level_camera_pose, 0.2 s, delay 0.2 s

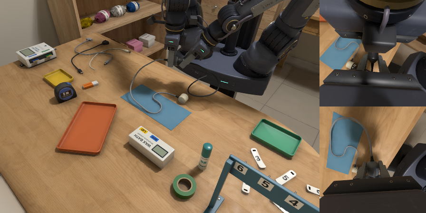R 57 442 756, -2 100 0, 22 0 98, 34. L 103 439 745, -58 80 13, 22 0 97, 31. Camera 558, 2 67 74, 100 -2 0
R514610439498600500522500598034 L526610436442580513522500597031

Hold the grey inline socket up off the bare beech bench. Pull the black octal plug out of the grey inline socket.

R514610439498600500522500598024 L527610436442580513521500598000
